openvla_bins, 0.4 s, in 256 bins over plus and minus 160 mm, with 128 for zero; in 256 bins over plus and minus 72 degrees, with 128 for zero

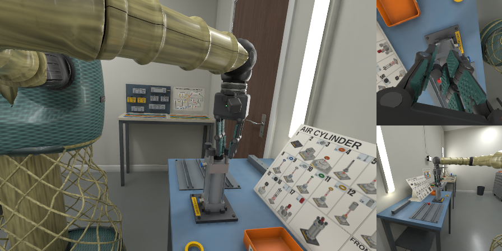R 105 62 467, -5 97 23, -89 -15 43, 20. Base. Camera 376, 6 -97 -22

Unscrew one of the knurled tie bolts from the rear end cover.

137 129 127 132 65 113 27 128 128 128
